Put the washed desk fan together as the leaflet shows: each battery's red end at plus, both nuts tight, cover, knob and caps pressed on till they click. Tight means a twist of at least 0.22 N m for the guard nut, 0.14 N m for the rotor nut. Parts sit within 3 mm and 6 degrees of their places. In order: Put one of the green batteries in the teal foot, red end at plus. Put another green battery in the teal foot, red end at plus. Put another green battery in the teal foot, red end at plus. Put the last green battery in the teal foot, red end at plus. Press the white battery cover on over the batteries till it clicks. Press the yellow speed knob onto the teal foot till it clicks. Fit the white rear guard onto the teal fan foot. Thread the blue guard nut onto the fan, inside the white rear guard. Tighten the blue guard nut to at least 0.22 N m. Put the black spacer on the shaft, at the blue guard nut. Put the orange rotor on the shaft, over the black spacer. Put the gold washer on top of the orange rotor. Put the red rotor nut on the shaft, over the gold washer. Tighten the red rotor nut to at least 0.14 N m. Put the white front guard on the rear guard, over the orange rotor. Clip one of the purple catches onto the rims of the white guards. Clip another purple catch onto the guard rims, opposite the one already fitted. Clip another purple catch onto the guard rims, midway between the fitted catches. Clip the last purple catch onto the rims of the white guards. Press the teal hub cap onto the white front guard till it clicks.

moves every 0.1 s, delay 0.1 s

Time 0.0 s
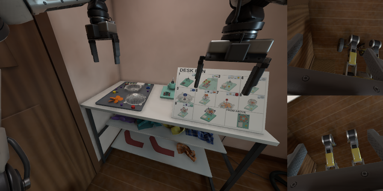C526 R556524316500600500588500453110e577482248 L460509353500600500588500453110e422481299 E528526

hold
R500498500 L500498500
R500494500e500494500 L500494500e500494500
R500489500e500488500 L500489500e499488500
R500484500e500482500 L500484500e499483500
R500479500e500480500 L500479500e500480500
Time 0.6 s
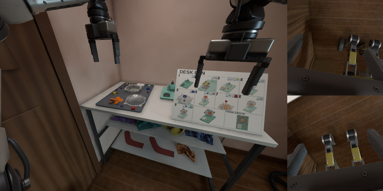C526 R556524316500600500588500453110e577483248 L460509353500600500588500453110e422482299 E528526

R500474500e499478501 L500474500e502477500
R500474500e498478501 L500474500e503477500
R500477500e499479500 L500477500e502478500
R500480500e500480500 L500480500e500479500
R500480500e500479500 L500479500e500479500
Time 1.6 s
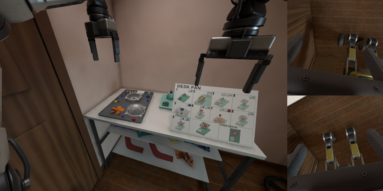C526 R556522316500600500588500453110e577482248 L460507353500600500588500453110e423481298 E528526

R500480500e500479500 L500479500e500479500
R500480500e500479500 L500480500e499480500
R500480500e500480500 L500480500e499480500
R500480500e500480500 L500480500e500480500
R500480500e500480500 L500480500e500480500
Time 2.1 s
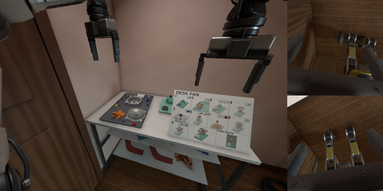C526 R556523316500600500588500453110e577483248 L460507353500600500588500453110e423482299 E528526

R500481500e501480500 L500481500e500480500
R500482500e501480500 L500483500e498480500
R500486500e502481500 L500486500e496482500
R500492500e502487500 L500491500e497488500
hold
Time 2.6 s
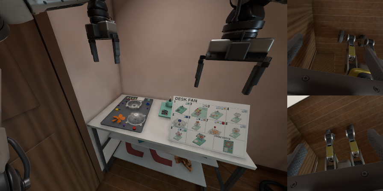C526 R556525316500600500588500453110e577483248 L460509353500600500588500453110e422482299 E528526

hold
R500499500
hold
hold
B502500502
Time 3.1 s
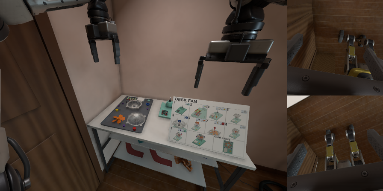C526 R556524316500600500588500453110e577483248 L460509353500600500588500453110e422481299 E528526

B510500511
B523501525
R500501503 L499501502 B537501540
B549502552
B557503560
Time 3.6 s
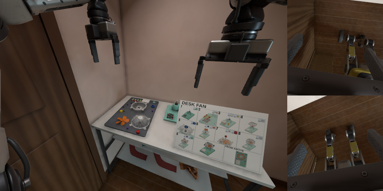C526 R556524316500600500588500453110e577483244 L460509353500600500588500453110e422482298 E528526

R499500501 B560504564
B559503564
L499500500 B555503559
B547502550
B535502538
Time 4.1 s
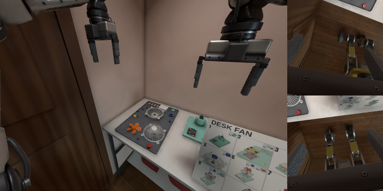C526 R555524316500600500588500453110e576483244 L460509353500600500588500453110e422482297 E528526

R500499498 B520501523
L500499498 B508500508
B508500496
R501499498 B519500487
B534499480
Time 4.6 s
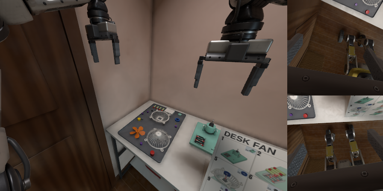C526 R556524316500600500588500453110e577483249 L460509353500600500588500453110e422482298 E528526

B547499475
R503502502 L503501502 B555499470
B560498467
R501500500 B563498465
B563498465
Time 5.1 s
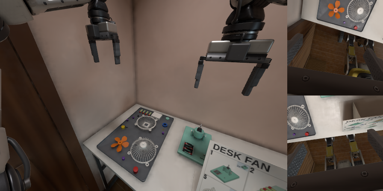C526 R556524316500600500588500453110e576483246 L461509353500600500588500453110e420481295 E528526

B560498466
B553498470
B544499475
B533499481
B521500488
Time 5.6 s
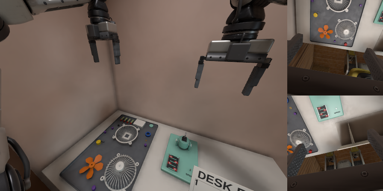C526 R556524315500600500588500453110e576482247 L461509353500600500588500453110e420481296 E528526

R498499499 L498499498 B509500495
hold
hold
hold
hold
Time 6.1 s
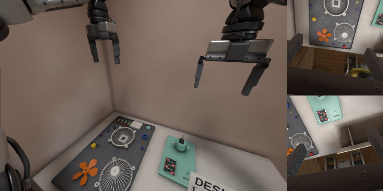C526 R556524316500600500588500453110e578483248 L460509353500600500588500453110e422482299 E528526

hold
hold
hold
E501509
E504533
E508565
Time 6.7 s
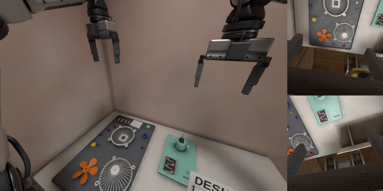C528 R556523316500600500588500452110e577482248 L461508354500600500588500452110e422481299 E528528

E512592
E513602
E512590
E508560
hold
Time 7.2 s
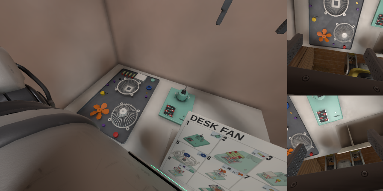C555 R561514319500600500585500447110e579472250 L469498363500600500585500447110e427471310 E532555

hold
hold
hold
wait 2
R501500499 L497508497
R502500497500501500500 L493518494
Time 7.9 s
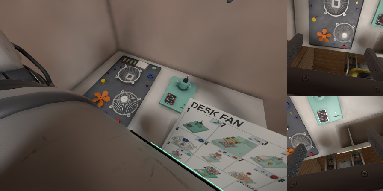C557 R562513319500600500585500447110e579471251 L469498364500600500585500447110e427470312 E532557

R503500494500502500500 L487531490
R504500491500503500500 L483542487500499500500
R506500488500503500500 L481549484
R507500486500504500500 L480551483500499500500
R509500484500505500500 L480552483
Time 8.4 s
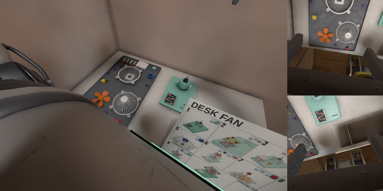C557 R564513316500600500583500444110e582470247 L462516358500600500585500448110e412479310 E532557

R510500482500505500500 L479553483
R511500480500506500500 L479553482499499500500
R511499478500506500500 L479552482
R510500479499506500500e509495479 L483546485
R510500481499506500500e503495490 L486541487500500500500e495586502
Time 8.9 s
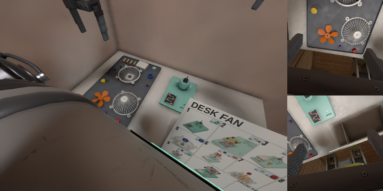C557 R570513304500600500576500435110e590467234 L450547348500600500586500449110e393517308 E532557

R510500482500505500500e508498481 L485540488e498570491
R512500478500506500500e512499477 L481546486499498501500e494553477
R514499474500507500500e512499474 L483546489500498501460e492535472
R515500472500508500500 L492542502501499500460e491510480
R515500473500508500500 L505535518502499499460e495488498
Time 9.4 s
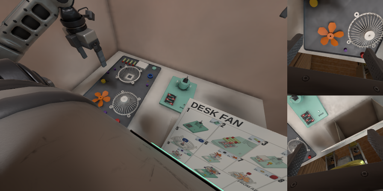C557 R575513294500600500569500427110e594467225 L443568342500600500587500450096e391542300 E532557

R515500473500508500500 L519526534503499499460e502463520
R514500473499508500500e514509476 L526520544504499498464
R513500475499507500500e516513479 L526516546504499498500e523423538
R513500476500507500500e512511479 L525515545504499498500e535431538
R513500476500507500500e508508477 L527515547504499498500e545452538
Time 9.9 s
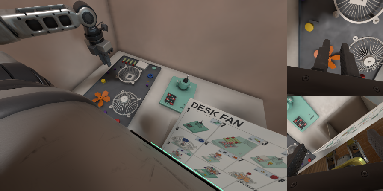C557 R584513278500600500556500417110e602472208 L453584361503600506588501452020e399511315 E532557

R512500476500507500500 L530516550504499497500
R512500476499507500500 L532517551505499497500
R512500478499506500500e511516483 L531516550505499497500e553495530
R510500482500505500500 L526513543504499497500e547499523
R507500487500504500500 L521510535504499498500
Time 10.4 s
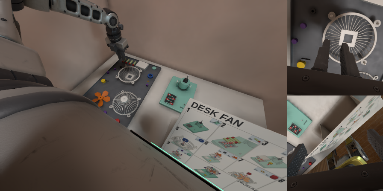C557 R590513267500600500546500411110e606477199 L467592384506599511588500453020e421504330 E532557

R505499490500503500500 L518509529503499498500e536503512
R504500491499503500500 L516509525502499498500e549493510
R505500492 L513506521e554488506
R504500493500502500500 L508501514503500499500e540489502
R503500494500502500500 L503500506e519494500
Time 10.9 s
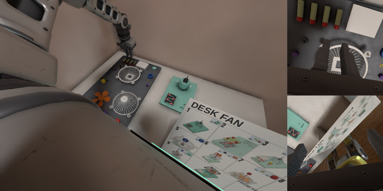C557 R593513261500600500541500409110e608480194 L476598399508599515589500454020e446503337 E532557

R502500494500502500500 L500499502
R502500495
R502500497
hold
hold
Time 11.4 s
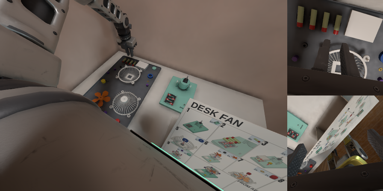C557 R594513258500600500538500408110e608482191 L476598401509598517589500454020e450502337 E532557

hold
L500499500
L498497500
L495493500500499501500
L492489500
L490485500501499501500
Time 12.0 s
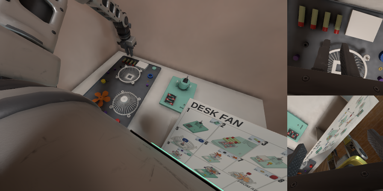C557 R594513258500600500538500408110e608482191 L475597401508598517589500455020e450501336 E532557

L487482500501498501500
L486479499500498501500
L483476498500498501500
L480473497500498501500e481484490
L478472494500497501500e479483488
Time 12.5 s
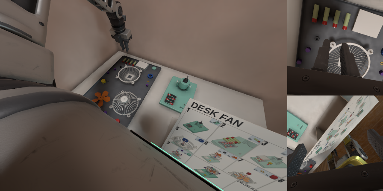C557 R594513258500600500538500408110e608482191 L468586400506598518590502457020e444493333 E532557

L477471492500497501500e479482487
L477470490500497501500e477482485
L476471488499497501500e475484483
L475473485499497501500e474486481
L476474483499497500500e473487479
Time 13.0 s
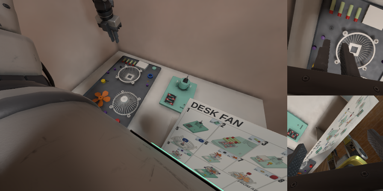C557 R594513258500600500538500408110e608482191 L456570396504598519592504462020e432484325 E532557

L477476481499497499500e472490478
L479478479499497499500e471493477
L481481477e470496476
L483483476499499499500e471499476
L486485476e471504477
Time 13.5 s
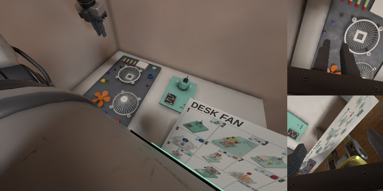C557 R594513258500600500538500408110e608482191 L443557384504598518594502467020e413479310 E532557

L489488476499500499500e472508478
L492490477499500498500e474510480
L495492477500501498500e475513481
L498493479501502499500e477515483
L501494481501503499500e480517486
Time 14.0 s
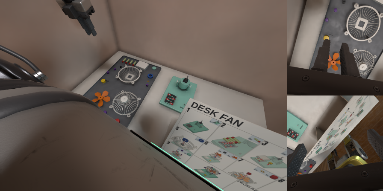C557 R594513258500600500538500408110e608482191 L438551372507598518594499466020e401483300 E532557

L503495482501504499500e482518488
L505495484502504500500e484520490
L507495486503504500500e486520492
L508494488504504500500e488520494
L508494489505504500500e490519496
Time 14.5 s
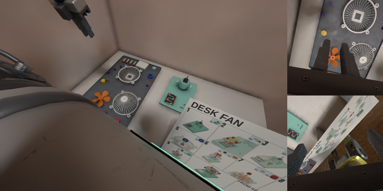C557 R594513258500600500538500408110e608482191 L441548362510597522591500459020e390495293 E532557

L508494491505504500500e492518497
L509494492505504500500e494517499
L509493493505503501500e495516501
L508493495504503501500e497513503
L507494496504503500500e498511502
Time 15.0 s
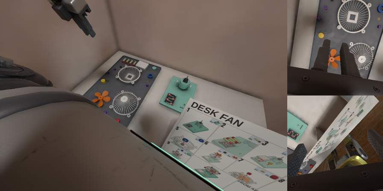C557 R594513258500600500538500408110e608482191 L445545358511595530589504454020e387502292 E532557

L506495496504502500500e498510501
L506495497504502501500e499509503
L505495498504502501500e499507502
L503496498e499505501
L502498499501501500500e500503501
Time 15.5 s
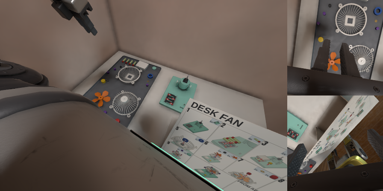C557 R594513258500600500538500408110e608482191 L448541356511592537586509450020e386508293 E532557

Le500502501
L501500500
hold
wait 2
L500501501
L501503503499499498500
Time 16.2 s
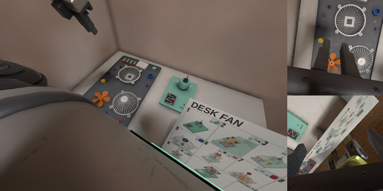C557 R594513258500600500538500408110e608482191 L449541356512592537586509450020e386508294 E532557

L504507507497499496500
L507513511495499494500e502511510
L509518514494499492500e504516514
L512522517492499491500e506517517
L515528520491499490500e509519522
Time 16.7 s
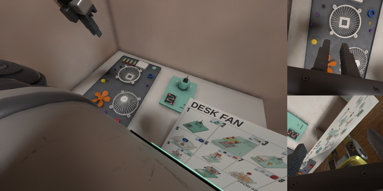C557 R594513258500600500538500408110e608482191 L451546360519593531587499451020e387513298 E532557

L518534522490499490500
L522537524490499491500
L525542523489499493500
Re500500501 L527545523490499495500e524518529
L527547522491499497500e527513529
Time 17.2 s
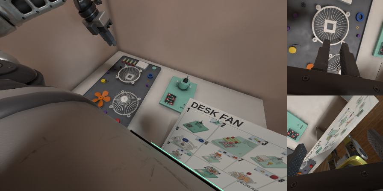C557 R594513258500600500538500408110e608482191 L462565372535593514586475455020e395524312 E532557

L527547523493500499500e531511529
L526547521495500502500e534507529
L522542521497500504500e535504526
L518536522500500506500e535502523
L514531523502500508500e536499521
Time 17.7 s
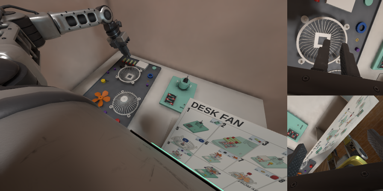C557 R594513258500600500538500408110e608482191 L476589384534594502586469459020e412529327 E532557

L509524526504501509500e535495517
L506516527506501509500e532493513
L503509526507501509500e529493511
L501504525508501509500e526492509
L500499524508501507500e520493506
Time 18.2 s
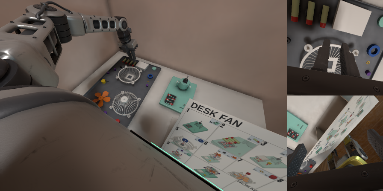C557 R594513258500600500538500408110e608482191 L480602397519598508589486456020e431527336 E532557

L499496520507500506500e517493505
L498496514505500505500e513494504
L500496509
L500499504501500501500
hold
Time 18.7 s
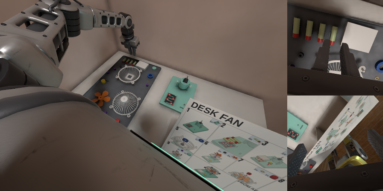C557 R594513258500600500538500408110e608482191 L480600407510598518589499455020e439524338 E532557

hold
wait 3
L499500500
hold
hold
L501507500
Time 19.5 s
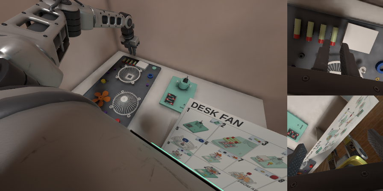C557 R594513258500600500538500408110e608482191 L480600407509598518589500455020e439524338 E532557

L501514500
L501521501
L501525502501500500500
L502528501
L501527501501499500500
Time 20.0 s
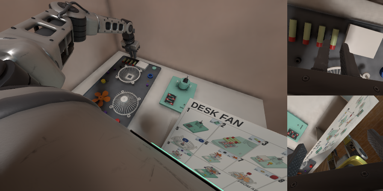C557 R594513258500600500538500408110e608482191 L480610407509598519589500455020e443531338 E532557

L501523501
L500519501
L500514500
L500510500
L500505500
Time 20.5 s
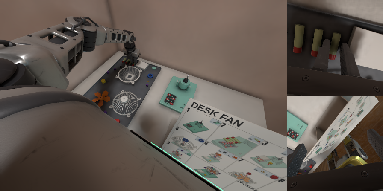C557 R594513258500600500538500408110e608482191 L481620408509598519590500456020e447537338 E532557

hold
hold
hold
L500500500500500500481
hold
hold
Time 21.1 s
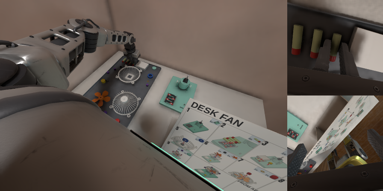C557 R594513258500600500538500408110e608482191 L480621408509598519590500456013e447537338 E532557

hold
hold
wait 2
L500494500
L502486499500501500500
L506473493500505500500e487477503
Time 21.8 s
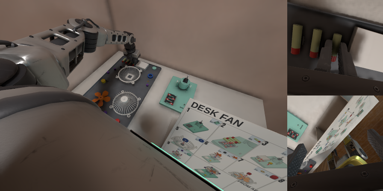C557 R594513258500600500538500408110e608482191 L481620407509598519590500456013e447537338 E532557

L512465484499509500500
L522465472499516500500
L530473463500522500500
L536484456500526500500
L540494450499529500500e498490500
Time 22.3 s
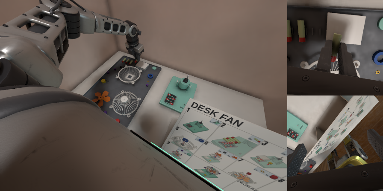C557 R594513258500600500538500408110e608482191 L490605397513598517577501436013e437524338 E532557

L542499448499531500500e505493501
Re500499500 L542500448500531500500e510496502
L542501448500530500500e514497502
L542500448499530500500e519499503
L541499448499531500500e523501503
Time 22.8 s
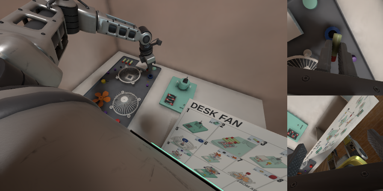C557 R594514258500600500538500408110e608482191 L512604369520598508531501405013e440521338 E532557

L541500447499531499500e528502503
L541500448500530499500e532502502
L540500449500529500500e535503501
L535503454500527500500e535505499
L529505462500522500500e531504497
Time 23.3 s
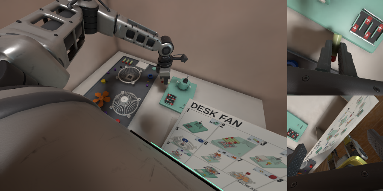C557 R594513258500600500538500408110e608482191 L536604338520598494470501405013e460522339 E532557

L518506476500514499500
L509507488499507499500
L503506496499503500500
L501504499
L500502500
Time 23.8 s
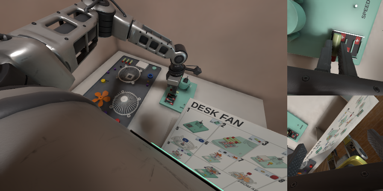C557 R594513258500600500538500408110e608482191 L543606329519598489452500412013e466524338 E532557

hold
hold
L500504500
L499508500501499500500
L499513500
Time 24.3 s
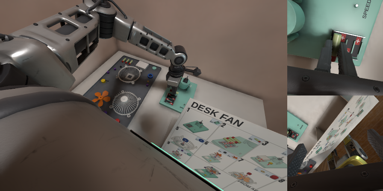C557 R594513258500600500538500408110e608482191 L543608329519598490452500412013e467525338 E532557

L499516500
L500516500
L500512501
L500508500
L500505500
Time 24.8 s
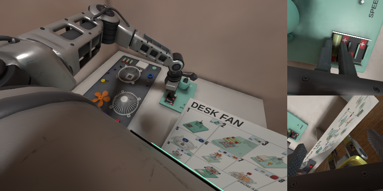C557 R594513258500600500538500408110e608482191 L543615329519598490453501412013e468529338 E532557

hold
hold
L500501500500500500510
L500501500500500500505
hold
L500500500
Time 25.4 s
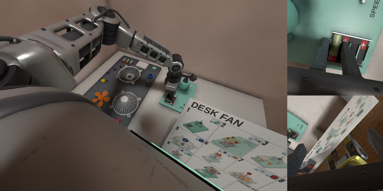C557 R594513258500600500538500408110e608482191 L543616329519598491453501412021e468530338 E532557

L500499500
L500493500500500500496
L499487502500499500500
L493482509500495500500e488486503
L485480517499490499503e481485504
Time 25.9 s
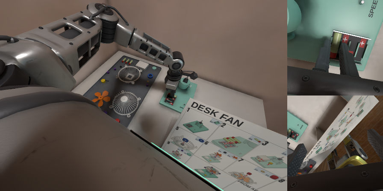C557 R594513258500600500538500408110e608482191 L542612330520598491454501411017e467528338 E532557

L474486530499482498500e466490504
L465493541499476498500e460494503
L459499547499473497500e456498500
L458499549499472497500e459498498
L457499550500472497500
